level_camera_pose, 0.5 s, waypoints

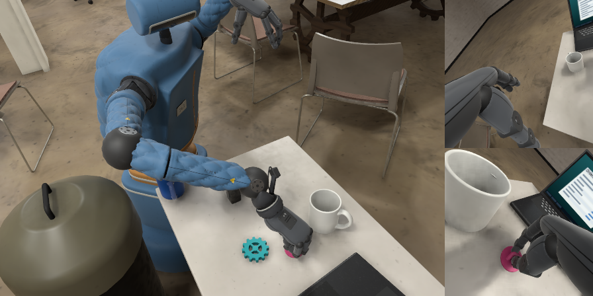R 100 795 512, 0 100 0, 80 0 -61, 0, tips 15 37 122, 24 55 124, 6 44 72, -13 40 64. L 45 426 925, 0 100 0, -94 0 34, 96, tips 17 13 122, 29 -106 123, 6 -107 125, -18 -107 121. Camera 815, -7 65 75, 99 10 0
R525699378500600500580500439000t500500500i500500500m500500500r500500500 L511606481500600500406500534096t500500500i500500500m500500500r500500500

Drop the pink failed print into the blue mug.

R519685382498600502588503453000t504513496i499489495m500500495r500500495
